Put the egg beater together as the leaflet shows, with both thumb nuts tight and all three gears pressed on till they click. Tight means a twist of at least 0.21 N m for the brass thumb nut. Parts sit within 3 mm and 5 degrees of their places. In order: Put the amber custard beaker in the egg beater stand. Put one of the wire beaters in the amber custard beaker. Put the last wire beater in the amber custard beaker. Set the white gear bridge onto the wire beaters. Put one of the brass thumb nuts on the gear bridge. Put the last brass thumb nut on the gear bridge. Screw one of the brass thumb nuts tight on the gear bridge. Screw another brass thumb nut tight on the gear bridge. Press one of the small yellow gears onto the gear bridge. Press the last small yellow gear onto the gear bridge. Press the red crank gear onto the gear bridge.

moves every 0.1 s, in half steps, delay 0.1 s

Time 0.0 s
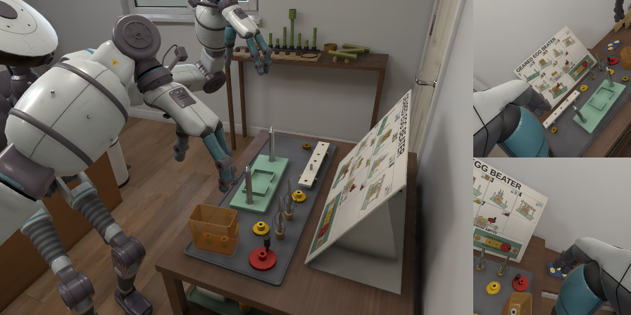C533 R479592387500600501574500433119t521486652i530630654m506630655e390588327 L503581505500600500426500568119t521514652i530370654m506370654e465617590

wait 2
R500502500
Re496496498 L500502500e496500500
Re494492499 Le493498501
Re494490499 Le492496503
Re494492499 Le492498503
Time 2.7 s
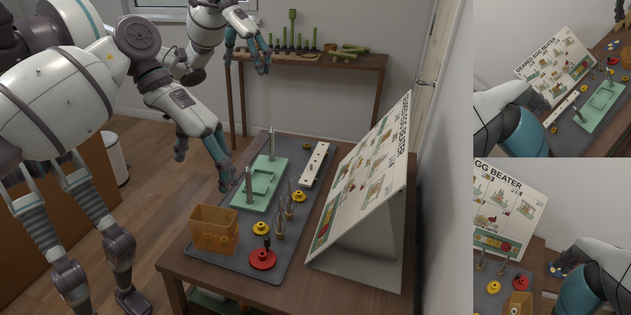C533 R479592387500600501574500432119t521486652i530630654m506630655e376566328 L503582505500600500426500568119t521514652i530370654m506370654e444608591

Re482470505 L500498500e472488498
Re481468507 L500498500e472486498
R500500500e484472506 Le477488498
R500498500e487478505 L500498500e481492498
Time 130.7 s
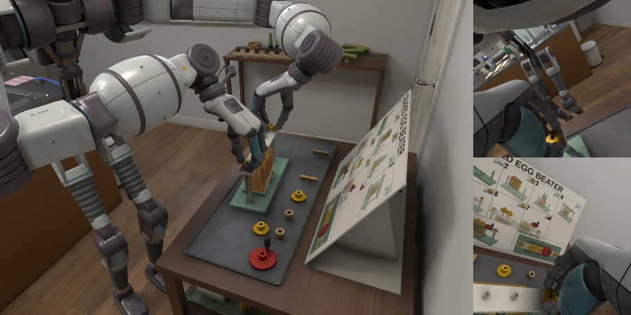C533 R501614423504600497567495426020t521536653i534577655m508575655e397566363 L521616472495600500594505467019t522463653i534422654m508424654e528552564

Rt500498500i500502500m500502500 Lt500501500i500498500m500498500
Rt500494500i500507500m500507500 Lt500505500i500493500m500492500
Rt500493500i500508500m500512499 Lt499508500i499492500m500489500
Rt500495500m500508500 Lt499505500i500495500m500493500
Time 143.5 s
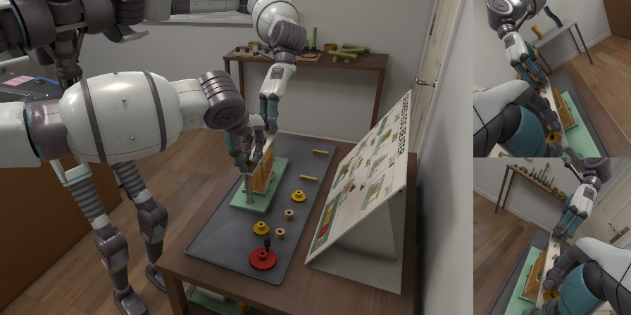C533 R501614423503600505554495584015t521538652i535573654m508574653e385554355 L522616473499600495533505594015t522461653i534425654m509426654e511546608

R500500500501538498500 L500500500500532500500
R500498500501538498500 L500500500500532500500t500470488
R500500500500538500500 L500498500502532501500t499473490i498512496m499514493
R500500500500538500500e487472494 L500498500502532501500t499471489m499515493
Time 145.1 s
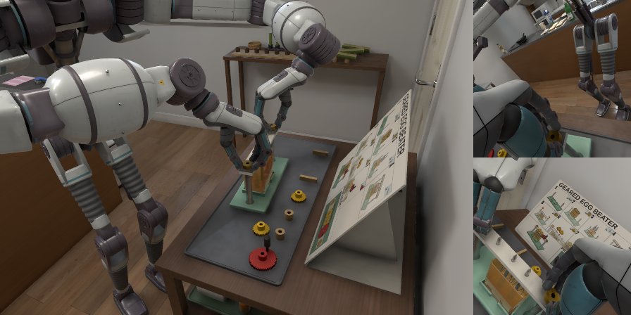C533 R501614423506600500599494485016t514539652i535572654m510577655e382551353 L522617472495600498597505525015t523460652i534424654m508427654e523554580

R498500499499540502500 L499498502500534500500t497471489
R499500502499540502500t516531489i495483493m499485493 L499500502503534499500
R499500502499540502500e536508517 L499500502503534499500e511498463
R499500502497540501500 L499500502500534500500t493471489
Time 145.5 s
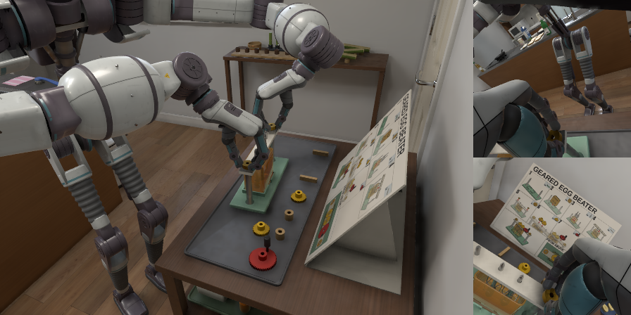C533 R501614423506600499592495461015t519539652i535573654m509574654e386553355 L522616472495600500600505504014t526460652i533423654m508428654e525555575

R498500499497540501500 L499500502500534500500
R500500500499540502500 L499498502500534500500
R500500500499540502500e540508523 L499498502501536498500
R498500499497540501500 L501500503501536498500
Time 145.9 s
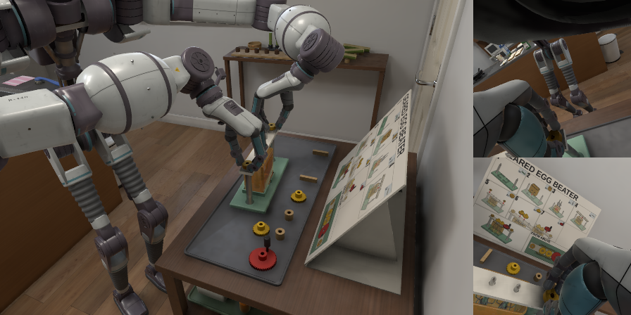C533 R502614423504600498578495438015t518538652i534573654m510575654e393556359 L521617472495600500598505480014t525461653i533424654m508428653e526555568

R498500499497532501500t515531488 L501500503503526499500t492471488m500514493
L500498504502512501500
hold
R496500498500504500500t517531488m498482492
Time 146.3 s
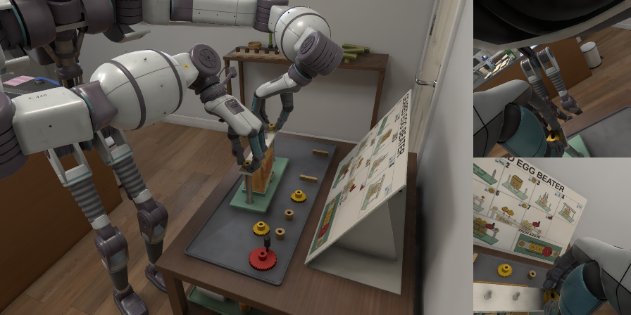C533 R502614423504600497567495426015t517539652i534572654m510576654e399557362 L521616472495600502594505466015t525461653i533423654m509428653e527556564

Lt491471488
Rt516530489i496485494m498483492 Lt494472490i498514495m499513494
Rt508515496i498493497m499492496 Lt495486496i499507498m500506497
Rt499500500i501500500m501500500 Lt500501500i499500500m501500500
Rt500499500i500501500m501500500 Li500499500m501499500
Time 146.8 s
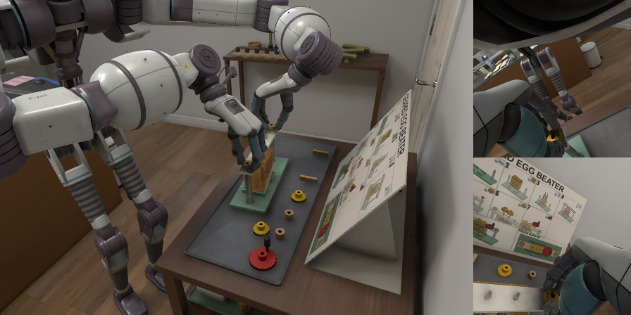C533 R502614423504600497567495426016t518538652i535573654m509577654e399557362 L521616472495600502594505466016t525461653i533423654m508428654e527556564

Rm501500500 Lm500499500
Rt501500500i499501500m500501500 Lt499500500i500499500m500499500
Rt500499500 Lt499501500i500499500m500498500
Rt501496500i499504500m500505500 Lt498505500i500495500m501493500
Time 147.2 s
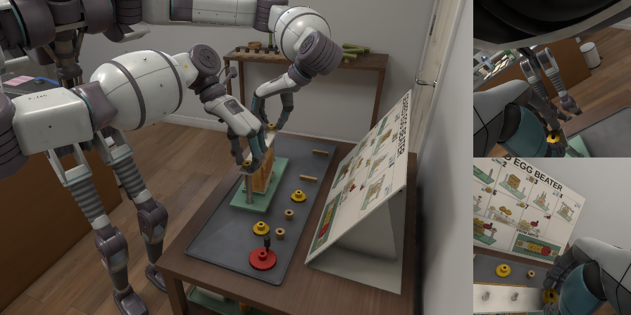C533 R501614423504600497566495425021t517536653i535576655m510578655e399557363 L521616472495600502594505466020t526464653i533421655m508426654e527556564

Rt503492500i500510500m499508500 Lt497508500i500493500m501486500
Rt503494500i499511499 Lt496506500m501486500
Rt502498501i499507500 Lt497502500i500498500m500493500
Ri499501500 Lm499500500
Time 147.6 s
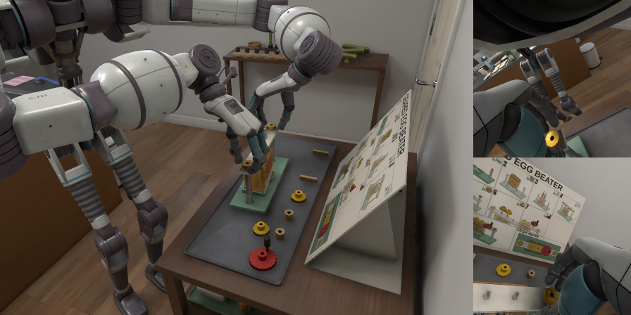C533 R501614423504600497566495425036t520529653i534586654m509585655e399557363 L521616472495600502594505466037t523470653i533414655m510412654e527556564

Rt501501501
Lm500502500
hold
hold
R500496500500488500500 L502498501500490500500
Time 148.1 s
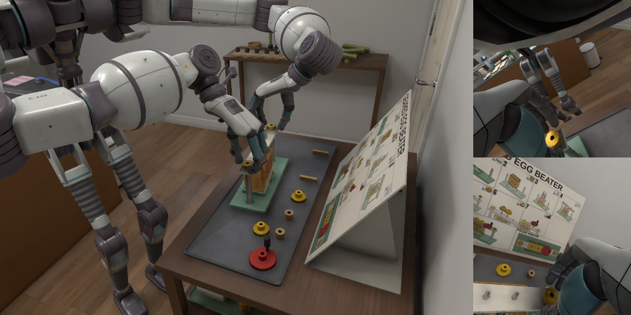C533 R501614423504600497566495425035t521530654i534586654m509586655e399557363 L521616472495600502594505466035t522470653i533415655m509414654e527556564

R500492500500474500500e479482483 L503496499500476500500
R498494499500456500500t500500499e460476472 L500496500500462500500
R497498501500438500500 L499498502500452500500
R498498499503420499500e425478462 L499498502498440499500e486488562
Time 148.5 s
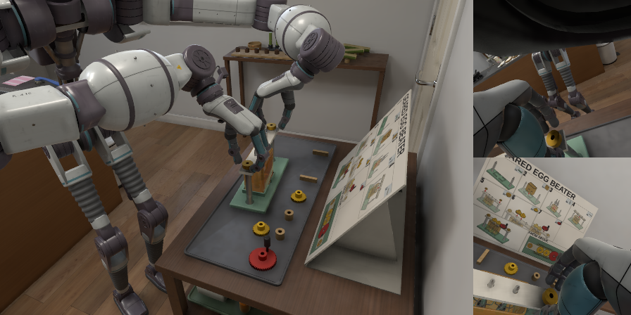C533 R501614423504600497582495442035t521530653i534586654m509586655e395554359 L522616472495600501599505485035t522470653i533415655m509414654e527556567

R497500496503414499500t500502500i500499500m500498499 L499498502498432499500t500499500i500502500m500501500
R499502497503442499500i500500501 L499500502499454502500t500498500i500501500m500500501
R501504498t501507499i500498500m500496499 L499506502499482502500t500493499i500503500m500503500
R503504499503496499500t501500500i501500500m500501500 Lt500499500i500501500m500502500
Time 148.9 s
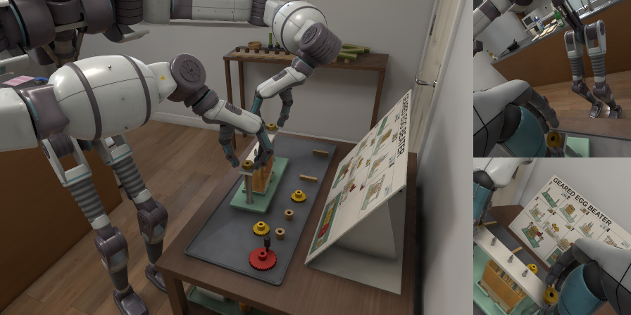C533 R501614423505600499599495486033t521532653i534585655m509584654e383550353 L521616472495600500597505522033t522469653i533416655m509414655e524554579

Rt501505499i500497499m500498500 Lt500496499i500503499m500502499
Rt500498501i500499500m500501501 Lt500502500i500499500m500500501
Rm500499500 Lt500501500i500501500m500501500
Ri500496500m500497500 Lt500498501i500503501m500504501
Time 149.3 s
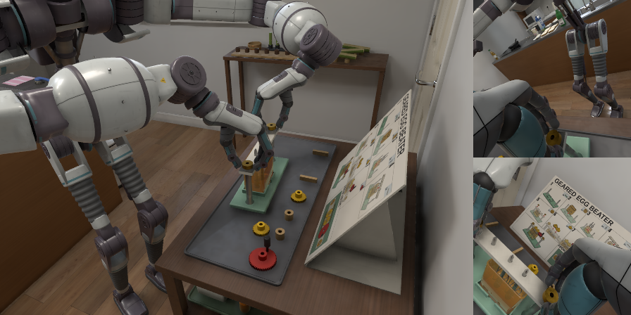C533 R501614423505600500599495487029t522534653i534583654m509584654e382551353 L522616472495600499597505522029t522466652i533418654m509416655e523554579

Rt500499500m500495500 Li500504500m500506500
Rt500499500i500495500 Lt500496500i500505500m500505500
Ri500496500m500495500 Lt500501500i500506500m500506500
Ri500496500m500495500 Lm500506500
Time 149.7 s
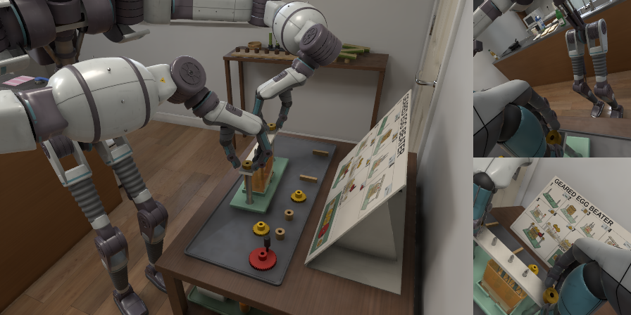C533 R501614423505600500599495487026t521532653i534579654m509579654e382551353 L522616472495600499597505522022t522464653i533422655m509422655e523554579

R500500500i500495500m500495500 Lt500494499i500503499m500503499
Rt500505499i499499500m500498499 Lt501480495i499507497m499507496
Rt501516497i499494498m499494497 Lt503468489i498512495m499512493
Rt502526492i498489495m499489494 Lt504466487i497515494m499514492
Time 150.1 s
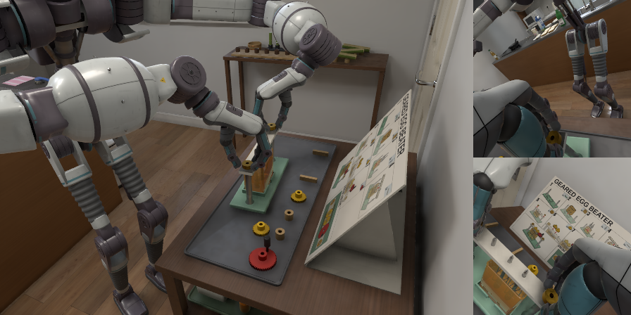C533 R502614423505600500599495487022t521534653i534576655m509577655e382551353 L522616472495600499597505522018t522463653i534424655m509424655e523554579

Rt503531489i498485494m499486493 Li497517494m499516493
Rm499486493 L498500499
R500498500500502500500t503530489i497484495m499484493 L498500499500502500500
R500498500500516500500 L498500499500512500500
R500500500500530500500e520506509 L498500499499524502500
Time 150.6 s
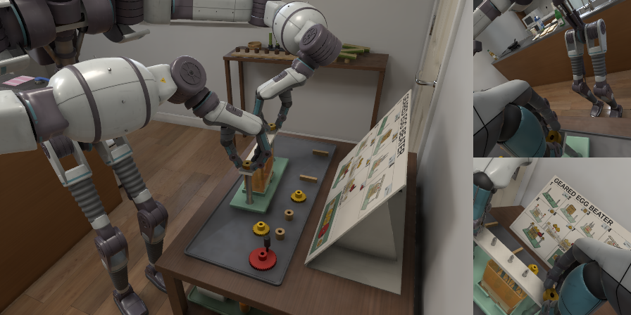C533 R501614423505600500598495482017t521538652i534575654m509576654e382551353 L522616472496600499598504519017t522462653i534424654m509425654e524554578

R500500500500538500500 L498500499499530502500
R500500500498540499500 L500500500500532500500
R498500499498540499500 L500500500501532498500
R498500499500538500500e536506517 L498500499501532498500e508498469
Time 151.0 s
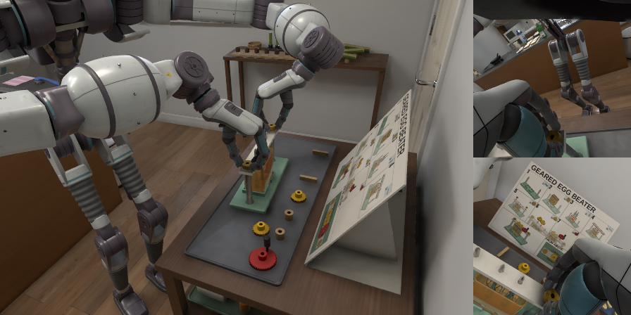C533 R502614423505600499591495459016t518538652i533573654m509576654e387553356 L522616472495600500600505499015t524461653i534424654m508426654e525555574

R498498499499538502500t508530489i498487495 L498500499502532501500t500469489
R499498497497540501500 L499500502502532501500
R501498498497540501500 L499500502500532500500t497469488m500512494
R499498497499538502500t512529489m499483492e538508522 L499500502501530498500
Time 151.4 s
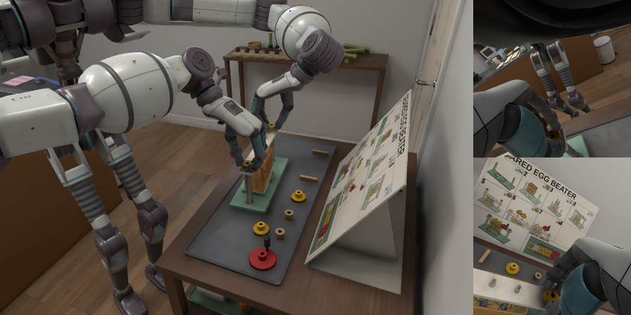C533 R501614423505600498576495435014t515540652i535572654m509576654e394556359 L521616472495600501597505476014t528459653i534424655m508427654e527555567

R499498497499524502500 Lt494470488i497518493
R499498497497510501500t515529490 L498500504502508501500
Lt492471488m500510495
Rt516529490 L500500504500502500500
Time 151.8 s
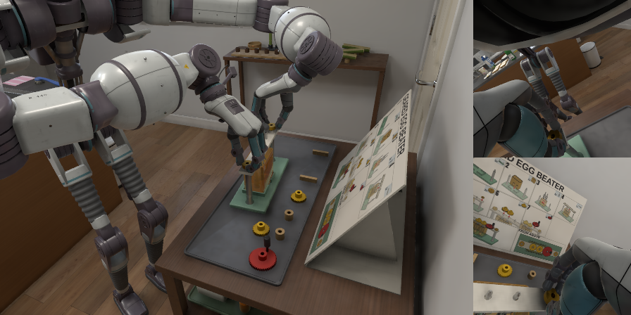C533 R502614424504600497567495426013t514540651i535571653m509576654e399557362 L521616472495600502594505466013t529459653i533423655m508429653e527556564

Rt513522493i497492496m499487494 Lt496478492i498514495m500507496
Rt504508498i499497499m500495498 Lt497492498i499505499m501503499
Rt500499500i500501500m501500500 Lt500501500i500499500m501500500
Rm500501500 Lm500499500
Ri500501500 L500500504t499501500
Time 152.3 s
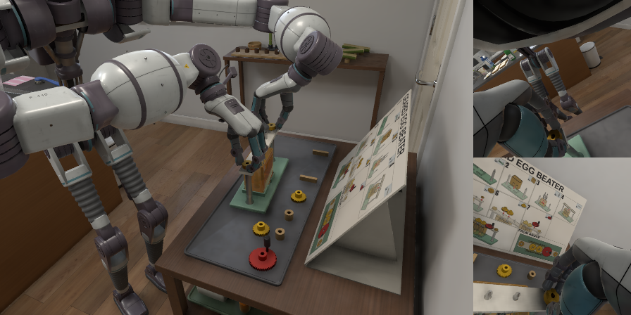C533 R502614423504600497567495426017t513537652i536573654m509578655e399557363 L521616471495600502594505466016t530461653i534421655m508428654e527556563

Rt501500500i500501500m499501500 Li500499500m500498500
Rt501498500i499502500m500503500 Lt499502500i500497500m500497500
Rt503494500i500508500m500506500 Lt496506500i500493500m501490500
Rt506491501i500512500m500507500 Lt493509500m502486500
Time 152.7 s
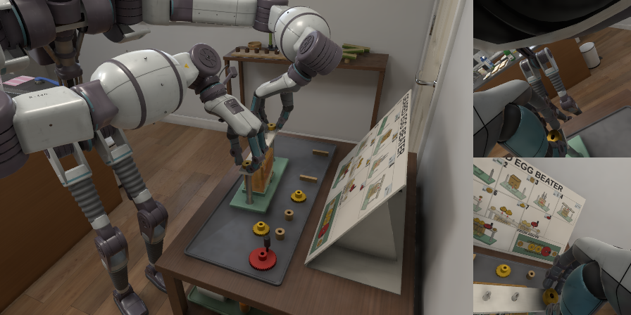C533 R501614423504600497566495425021t514536652i536576654m509580655e399557363 L521616472495600502594505465020t530463653i534419655m507425654e527556564

Rt506494501i498511500 Lt494506500m502486500
Rt504498501i498505501 Lt496503500m501495501
Lt498500500m500501501
hold
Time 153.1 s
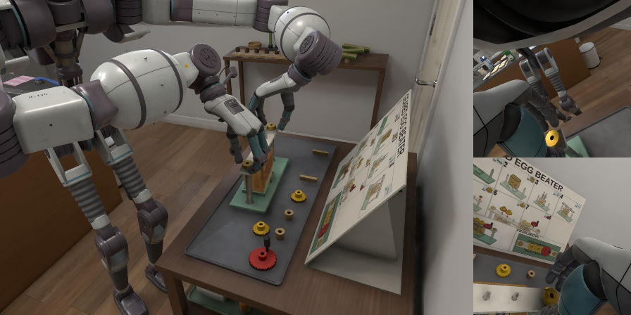C533 R501614423504600496566495425036t520529653i534587655m508586655e399557363 L521616472495600502594505465036t523470653i534414655m509412654e527556564

Rt501501500i500499500
Lt499500500
Rm501500500
hold
R500496500t500501500i500498500m500498500 L500496500
R500478500500498500500m500499500 L500480500500498500500
R500458500500494500500t501508499i499496499m500496499 L500462500501492498500
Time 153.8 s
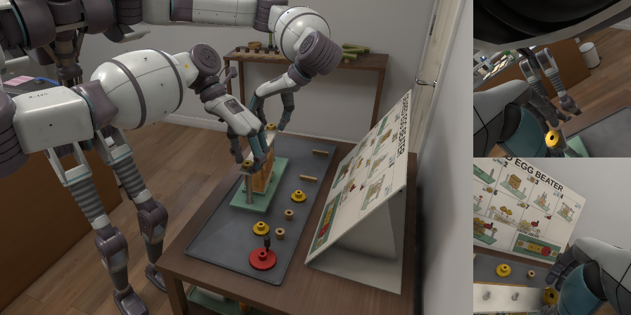C533 R501614423504600497566495425034t521531653i534586655m509585655e399557363 L521616472495600502594505465035t521470653i534414655m509414655e527556564

R501452494502480501500t500502500i500498500m500498500 L501464503501480498500
R502458486502468501500t501503499i500497499m500497499e465464475 L499476506500470500500e497482530
R507474472502462501500t501508498i500495499m500495498 L500484509502464501500
R509488462500462500500t500499500i500501500m500501500 L502484510501462498500
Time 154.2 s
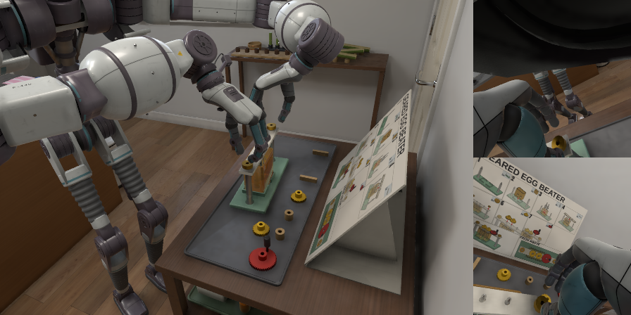C533 R502605422504600497575495435027t522535653i534582654m509582654e395551359 L521610473496600502597504478035t521470653i534414655m509414655e527553567

R511504459502462501500t499497501i500502501 L506488512501462498500
R511514459502462501500 L505488513500462500500
R510520460502460501500e450496479 L505488513500462500500
R508524460503460499500 L506488516500462500500
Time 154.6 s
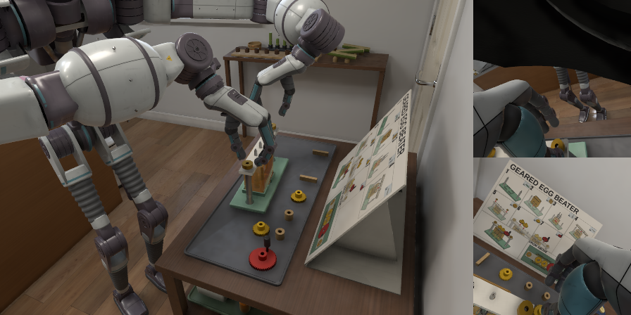C533 R504605414503600498591496458028t521534653i534583655m509583654e385549354 L522607475497600502600503506035t521470653i534414655m509414655e525551576

R508528464503462499500 L506490516500462500500
R506534468503462499500 L504492515500464500500
R507536470501462498500 L504492515500464500500
R507538472501462498500 L506492516500462500500e480480552
